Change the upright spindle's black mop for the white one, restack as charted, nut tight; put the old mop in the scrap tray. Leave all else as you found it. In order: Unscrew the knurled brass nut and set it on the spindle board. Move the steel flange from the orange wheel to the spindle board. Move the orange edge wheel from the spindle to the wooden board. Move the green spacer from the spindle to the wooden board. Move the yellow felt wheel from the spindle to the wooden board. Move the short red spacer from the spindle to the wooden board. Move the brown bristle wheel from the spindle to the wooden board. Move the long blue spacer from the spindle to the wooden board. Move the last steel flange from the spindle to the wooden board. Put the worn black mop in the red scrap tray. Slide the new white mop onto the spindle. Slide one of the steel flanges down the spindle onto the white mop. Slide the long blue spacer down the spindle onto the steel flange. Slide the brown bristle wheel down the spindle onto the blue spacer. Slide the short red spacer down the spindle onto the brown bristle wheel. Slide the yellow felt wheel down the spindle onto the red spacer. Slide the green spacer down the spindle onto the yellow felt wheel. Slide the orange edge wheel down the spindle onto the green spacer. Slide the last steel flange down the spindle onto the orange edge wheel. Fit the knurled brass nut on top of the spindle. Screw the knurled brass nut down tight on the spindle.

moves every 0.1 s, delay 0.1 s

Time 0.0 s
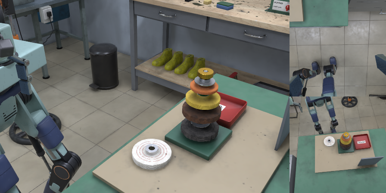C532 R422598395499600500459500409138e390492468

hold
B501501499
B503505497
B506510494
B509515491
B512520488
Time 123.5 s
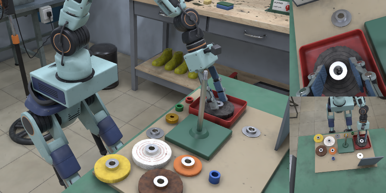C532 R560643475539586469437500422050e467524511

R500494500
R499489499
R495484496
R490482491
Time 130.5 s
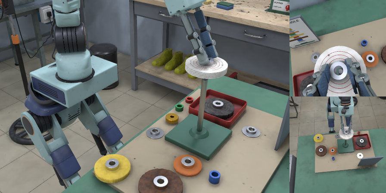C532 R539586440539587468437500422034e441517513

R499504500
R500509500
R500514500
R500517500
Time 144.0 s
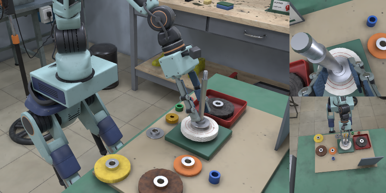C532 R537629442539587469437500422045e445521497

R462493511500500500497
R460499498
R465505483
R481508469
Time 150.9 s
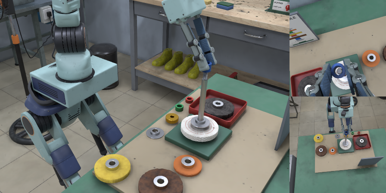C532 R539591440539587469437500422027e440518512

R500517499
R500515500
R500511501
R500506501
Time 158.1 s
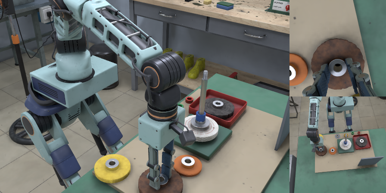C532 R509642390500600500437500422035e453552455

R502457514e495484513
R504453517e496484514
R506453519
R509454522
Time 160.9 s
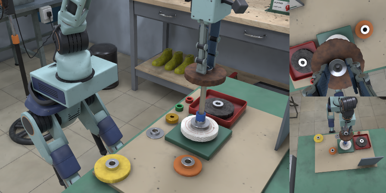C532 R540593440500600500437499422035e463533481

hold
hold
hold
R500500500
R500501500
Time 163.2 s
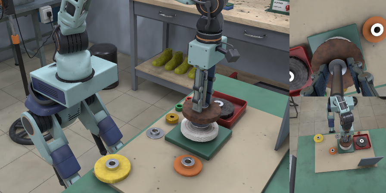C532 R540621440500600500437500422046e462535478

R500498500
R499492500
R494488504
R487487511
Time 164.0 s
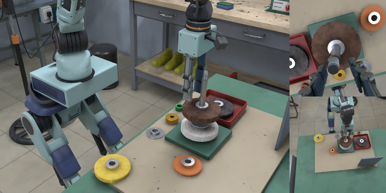C532 R533616449500600499437500422043e455528486

R506520545
R508523545
R508523543
R509524542501500500500
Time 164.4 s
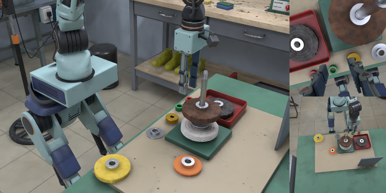C532 R533624468500600499437499422043e454524494

R510523540
R509522536
R507517528
R505511518
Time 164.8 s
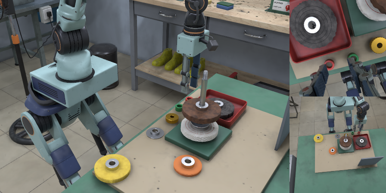C532 R537634485500600499437500422043e459525496

R503506510
hold
hold
hold
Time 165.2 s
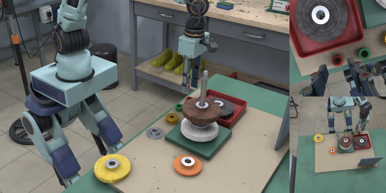C532 R539637490500600500437500422043e461526496

R500507500
R500514500
R500519500
R500520500
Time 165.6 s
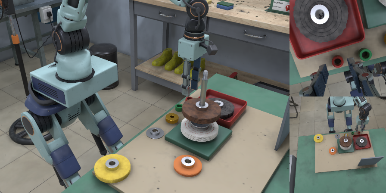C532 R539640490500600500437500422043e463526495

R500518500e507506491
R500513500
R499507500
R500502501
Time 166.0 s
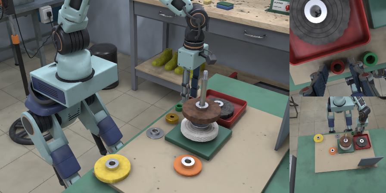C532 R539648490500600500437500422043e466529492

hold
R500499500500500500460
R500500500500500500460
R500500500500500500460
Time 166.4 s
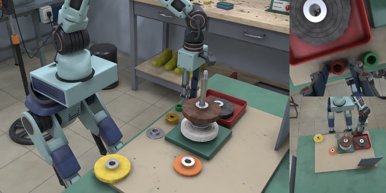C532 R539648490500600500437500422041e466529492

hold
hold
hold
hold
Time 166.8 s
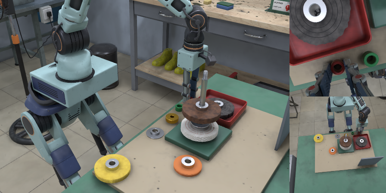C532 R539648490500600500437500422027e466529492

hold
R500494498
R500487495
R500475491
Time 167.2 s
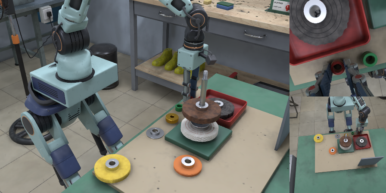C532 R539646490500600500437500422027e465529492

R500465487
R501457483
R500454480
R500454477
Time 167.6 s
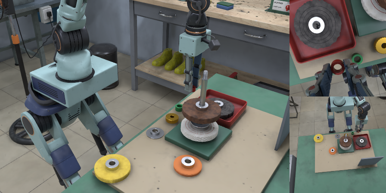C532 R539630484500600500437500422027e460525495

R501454474
R501457471
R501459469
R500461465e501506487
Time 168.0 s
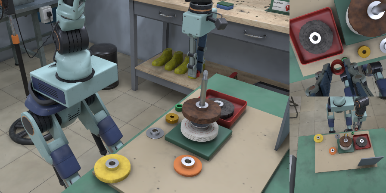C532 R539610472500600500437500422027e456524496

R500463463
R501465460
R502468460
R501471461
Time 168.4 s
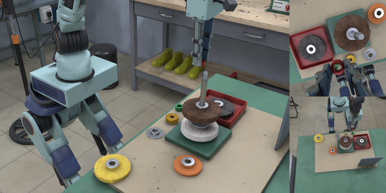C532 R539594456500600500437501422027e457527490

R501476464
R501489470
R501503478
R501512488
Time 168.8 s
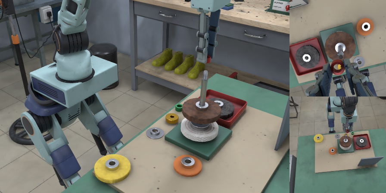C532 R540586442500600501437500422027e463533483

R500513495
R500509499
hold
hold
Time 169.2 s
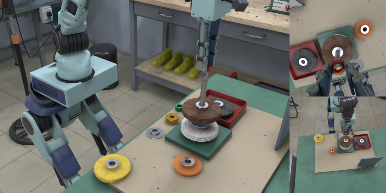C532 R540590440500600500437500422027e463534481

hold
R500504500
R500509500
R500514500
R500517499
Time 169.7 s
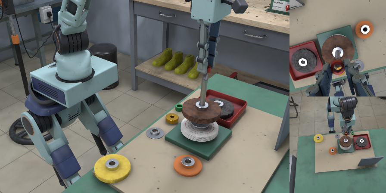C532 R540592440500600500437500422027e463533481

R500515499
R500511500
hold
hold
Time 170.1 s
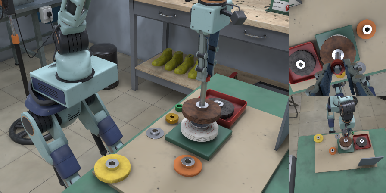C532 R540598440500600500437500422027e462533481

R500500500
hold
R500501500
R500506500
R500514500
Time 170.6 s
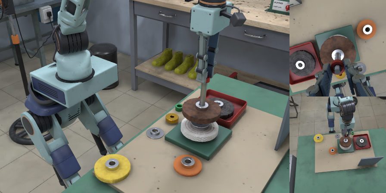C532 R540599440500600500437500422027e462533481

R500526500
R500534500e497503493
R500533500
R500526499
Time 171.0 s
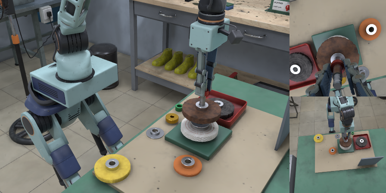C532 R540611440500600500437500422027e462534479

R500518500
R500511500
hold
R500501500
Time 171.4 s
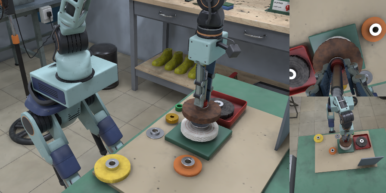C532 R540618440500600500437500422027e462535478

hold
hold
R500500500500500500516
hold
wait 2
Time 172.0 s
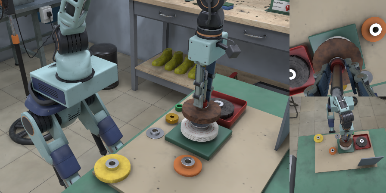C532 R540618440500600500437500422037e462535478

hold
hold
R500497500
R499492501
R494488505
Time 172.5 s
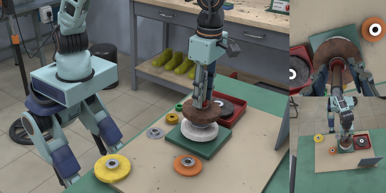C532 R540617440500600500437500422043e462535478

R486487511
R477490512500500500507
R468496508
R463504497
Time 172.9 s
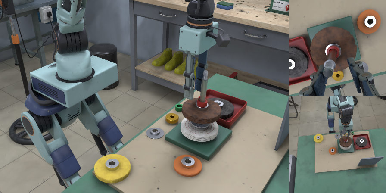C532 R532613444500600500437500422045e456530483

R462511483
R463516474
R463518471
R463518471e485502491
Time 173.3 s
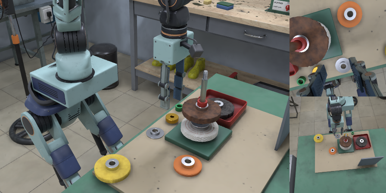C532 R516618436500600500437500422050e448526487

R463518470e485503489
R463519470
R463519470
R463518471
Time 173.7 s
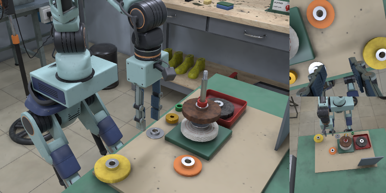C532 R499626423500600501437501422050e441527483

R463518471
R465517472
R469515474499500500500
R475512480
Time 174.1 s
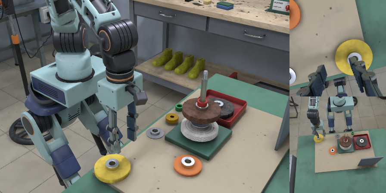C532 R484634411500600501437501422050e436530477

R483508487
R491504493
hold
hold
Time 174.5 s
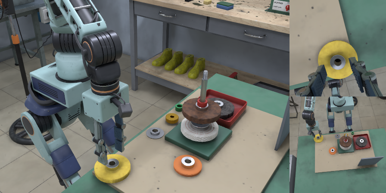C532 R477637406500600500437500422050e434532474

hold
hold
R500505500
R500510500e497503495
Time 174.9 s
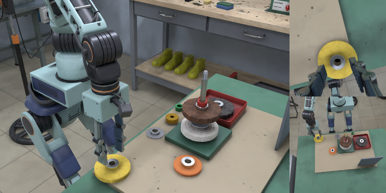C532 R477637406500600500437500422050e434532474

R500513500
R500515500
R501513501
R500510501
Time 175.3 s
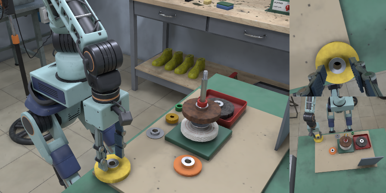C532 R477643406500600500437500422050e433533472

R500505500
hold
hold
R500500500500500500460
R500500500500500500460
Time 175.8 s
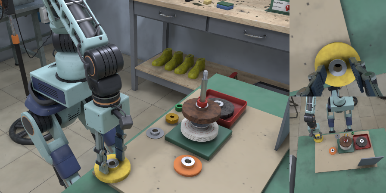C532 R477645406500600500437500422050e434534471

R500500500500500500460
R500500500500500500460
R500500500500500500490
R500500500500500500490
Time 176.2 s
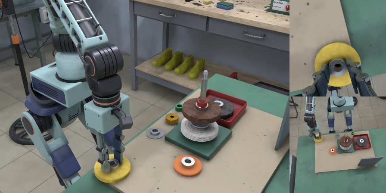C532 R477645406500600500437500422035e434534471

R500500500500500500490
hold
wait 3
R502494501
R504486503
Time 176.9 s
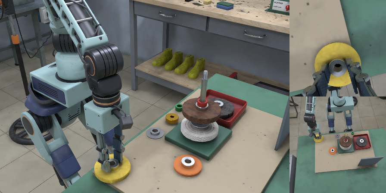C532 R477645406500600500437500422035e434534471

R509473505
R513463507
R517456509
R520453511
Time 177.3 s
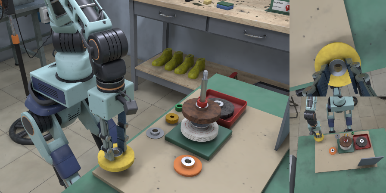C532 R481634408500600500437500422035e435531475

R523452513
R525454514
R529457515e508497506
R532460517
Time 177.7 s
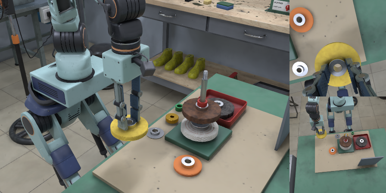C532 R491613414500600500437500422035e438527482

R533464518
R536465520
R539468521
R540472522
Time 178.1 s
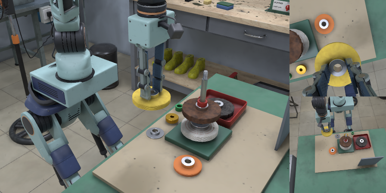C532 R505597421500600500437500422035e444526484

R542476523
R543479523
R543481522
R541484522
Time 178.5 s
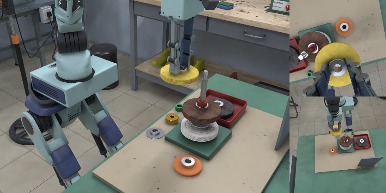C532 R524586431500600499437499422035e454529483

R533496518
R524508513
R513514506
R505514502
